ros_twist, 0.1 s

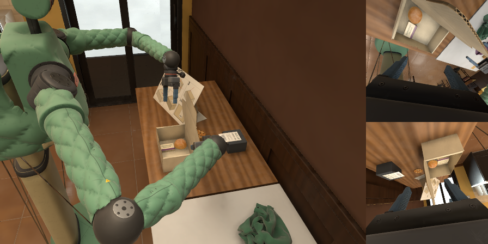R 629 -348 1054, 12 74 -66, -99 16 0, 84. L 582 -44 1128, -20 -42 -88, 19 -90 39, 96. Base. Camera 200 -1155 1895, 30 73 -61, 93 -37 1

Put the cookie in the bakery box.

right_twist: {linear: {x: 0.003, y: -0.003, z: -0.003}, angular: {x: 0.00, y: 0.00, z: 0.00}}
right_gripper: {position: 0.084}
left_twist: {linear: {x: 0.180, y: -0.038, z: 0.153}, angular: {x: 0.35, y: 0.98, z: 0.55}}
left_gripper: {position: 0.096}
cmd_vel: {linear: {x: 0.000, y: 0.000}, angular: {z: 0.00}}
